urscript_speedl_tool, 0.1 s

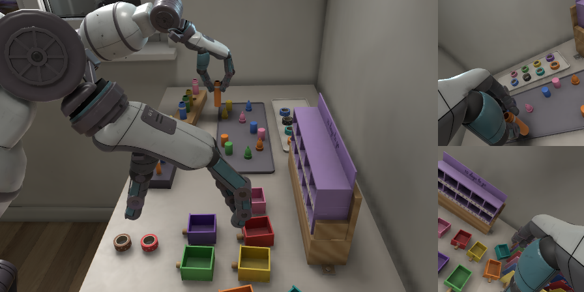R -60 326 346, 0 100 0, 100 0 -2, 119, tips 21 -14 152, 30 130 154, 6 130 155. L -25 423 982, 3 100 1, -97 3 -23, 12, tips 22 -41 153, 34 -73 154, 9 -73 154. Base. Camera 554, -2 55 84, 100 4 0

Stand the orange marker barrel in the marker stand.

speedl(in_tool([0.000, 0.000, 0.000, 0.00, 0.00, 0.00]), a=5) # right
rq_move(0) # right
set_thumb([0.000, 0.000, 0.000]) # right
set_index([0.000, 0.000, 0.000]) # right
set_middle([0.000, 0.000, 0.000]) # right
speedl(in_tool([-0.215, 0.101, -0.005, 0.00, 0.00, 0.00]), a=5) # left
rq_move(255) # left
set_thumb([0.000, 0.000, 0.000]) # left
set_index([0.000, 0.000, 0.000]) # left
set_middle([0.000, 0.000, 0.000]) # left
set_base([0.000, 0.000, 0.00])
